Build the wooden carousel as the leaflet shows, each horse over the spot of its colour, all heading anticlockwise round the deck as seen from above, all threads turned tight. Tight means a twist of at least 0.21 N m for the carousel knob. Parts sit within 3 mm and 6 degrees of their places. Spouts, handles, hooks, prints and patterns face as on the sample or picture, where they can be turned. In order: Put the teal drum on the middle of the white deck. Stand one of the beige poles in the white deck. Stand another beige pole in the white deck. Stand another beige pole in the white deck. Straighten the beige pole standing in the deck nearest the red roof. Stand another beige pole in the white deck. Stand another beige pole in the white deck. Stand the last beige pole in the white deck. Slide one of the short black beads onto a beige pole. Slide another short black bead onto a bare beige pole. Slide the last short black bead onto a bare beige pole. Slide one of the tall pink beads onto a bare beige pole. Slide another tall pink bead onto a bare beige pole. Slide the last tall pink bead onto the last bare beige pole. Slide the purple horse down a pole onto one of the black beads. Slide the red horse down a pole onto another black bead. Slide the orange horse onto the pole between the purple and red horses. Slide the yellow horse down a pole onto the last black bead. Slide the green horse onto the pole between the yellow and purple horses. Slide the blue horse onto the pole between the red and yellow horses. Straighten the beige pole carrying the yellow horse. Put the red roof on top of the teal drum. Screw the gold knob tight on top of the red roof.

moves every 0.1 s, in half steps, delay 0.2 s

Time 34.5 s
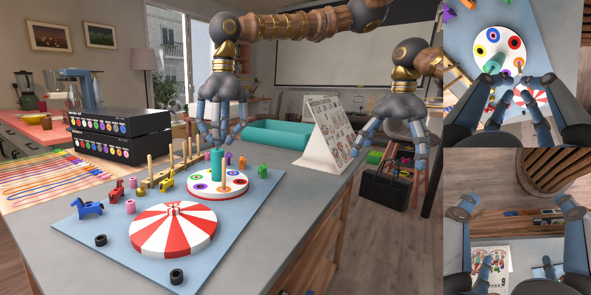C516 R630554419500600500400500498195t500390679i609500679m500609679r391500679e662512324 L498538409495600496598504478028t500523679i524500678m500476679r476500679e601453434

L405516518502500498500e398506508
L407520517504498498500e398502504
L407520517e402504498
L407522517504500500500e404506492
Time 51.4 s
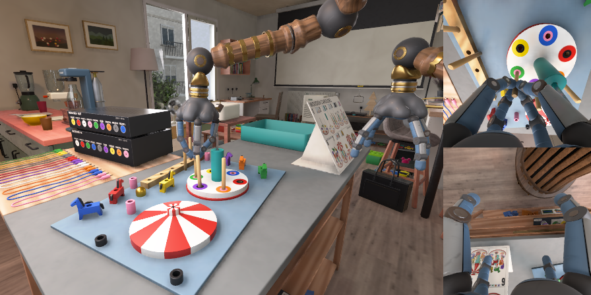C516 R630554419500600500400500498195t500390679i609500679m500609679r391500679e662512324 L480557431493600497599507510004t500509679i514499679m500485680r490499678e584457435

hold
hold
L502516498
L502520498
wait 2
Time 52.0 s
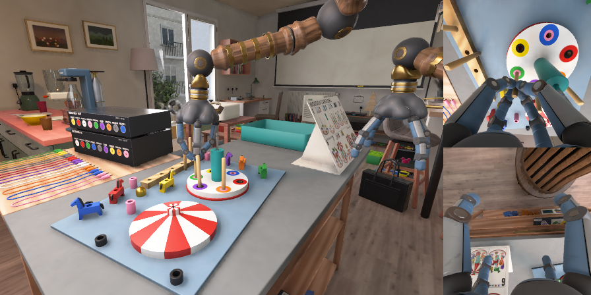C516 R630554419500600500400500498195t500390679i609500679m500609679r391500679e662512324 L480559431493600498599507510004t500509679i514499679m499485680r490499678e584458435

hold
L502512496
L504504496e498496502
L502496498
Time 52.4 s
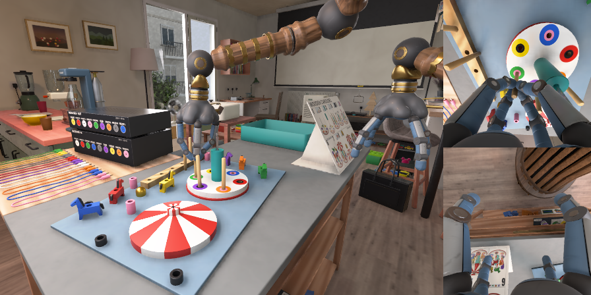C516 R630554419500600500400500498195t500390679i609500679m500609679r391500679e662512324 L480559431493600498599507510004t500509679i514500679m499485680r490499677e584458435

L502490498
hold
hold
hold
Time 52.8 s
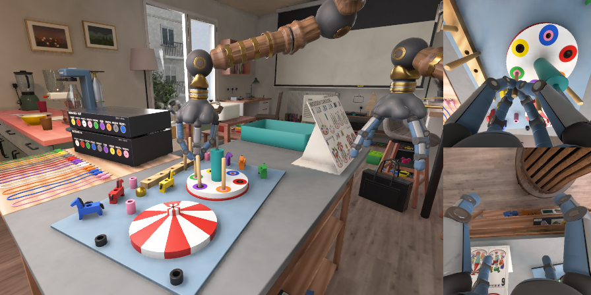C516 R630554420500600500400500498195t500390679i609500679m500609679r391500679e662512324 L480559431494600497599507510004t500509679i514500679m499485680r490499678e584457435

L502492498
L502494498
hold
Lt500482489i474500483m501527482r523500484
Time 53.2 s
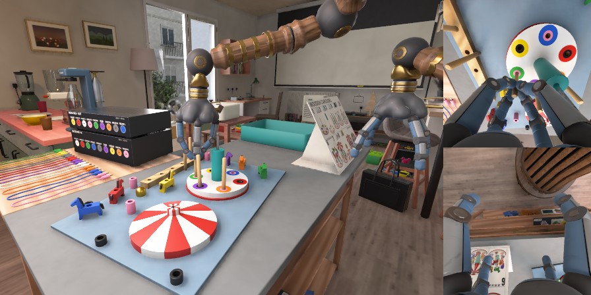C516 R630554419500600500400500498195t500390679i609500679m500609679r391500679e662512324 L480558431493600497599507510004t500509679i514500679m499485680r490499678e584457435

L502498498t500495497i492500496m500509496r507500496
Lt500501500i501500500m500499500r499500500
L502500498t500501500i501500500m500499500r499500500
L502496498t500501499i501500499m500498499r499500499
L502480498t500502499i502500499m500498499r498500499
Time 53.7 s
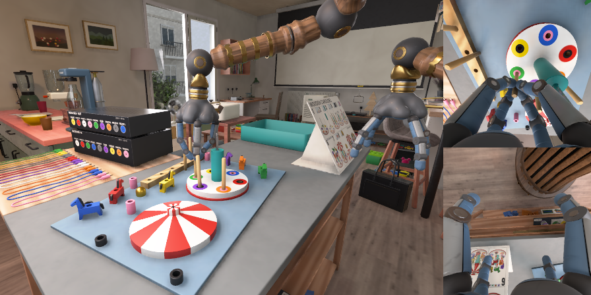C516 R630554419500600500400500498195t500390679i609500679m500609679r391500679e662512324 L480559431493600497599507510007t500510679i516500680m499484681r489500678e584457435

L502458498t500508499i505500499m500495499r494500500
L502432498t500514499i511500499m501491499r486500500e507466516
L504418492500502498500t500511500i508500500m501494499r489500501e505460518
L505430472500512494500i504500500m501497499r493500501e494474512
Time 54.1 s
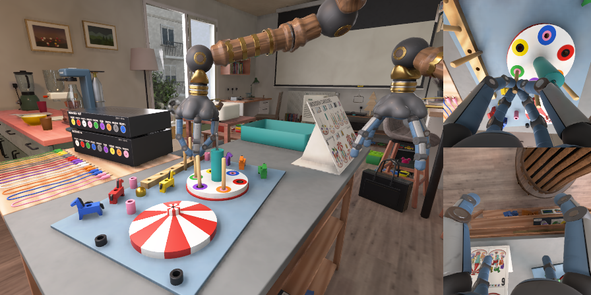C516 R630554419500600500400500498195t500390679i609500679m500609679r391500679e662512324 L480556431493600497599507510011t500512679i518500679m499482680r487500678e585455436

L506458448498522490500t500501501i499500500m501500500e482494505
L506496434495528486500i498500500e470516495
L506526434495528486500e466530489
R502500498 L504536450498520488500
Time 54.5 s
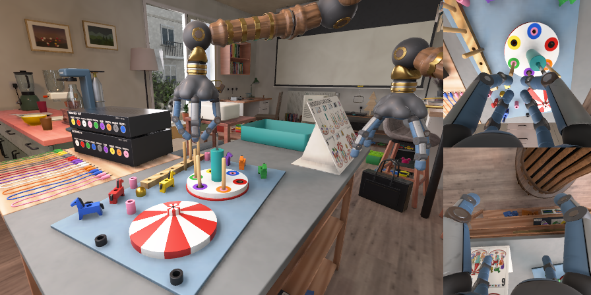C516 R630554419500600500400500498195t500390679i609500679m500609679r391500679e662512324 L481540425496600497600504501029t500524679i525500679m500475679r476500678e584449439

L505530470500512492500
L506516488500506498500
hold
L502498498
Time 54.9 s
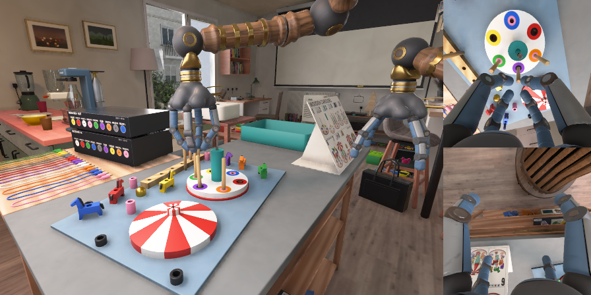C516 R630554419500600500400500498195t500390679i609500679m500609679r391500679e662512324 L481547415505600496599495485029t500524679i524500679m500476679r476500679e578455436

hold
hold
hold
hold
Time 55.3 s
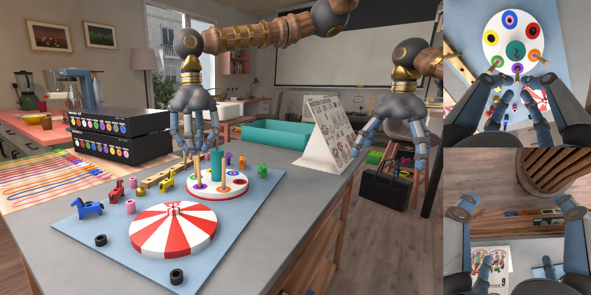C516 R630554419500600500400500498195t500390679i609500679m500609679r391500679e662512324 L482548414504600495599495485029t500524679i524500679m500476679r476500679e579456436

L502498498
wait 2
L502510496
L504524496
L504534496
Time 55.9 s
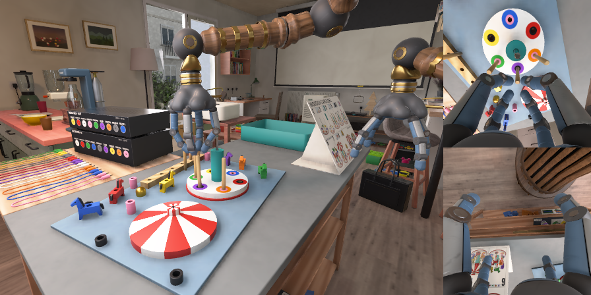C516 R630554419500600500400500498195t500390679i609500679m500609679r391500679e662512324 L481548414504600495599495485029t500524679i524500679m500476679r476500679e579456436

L504536496500500500500
L504532496
L504522496
hold
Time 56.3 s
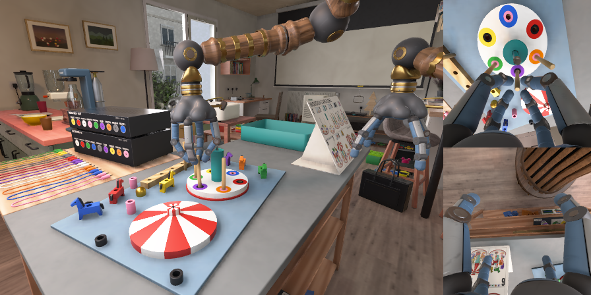C516 R630554419500600500400500498195t500390679i609500679m500609679r391500679e662512324 L482556414505600495599495485029t500524679i524500679m500476679r476500679e578460434

L502500498
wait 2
Lt500495500i495500500m500505500r505500500
hold
Lt500495500m500505500
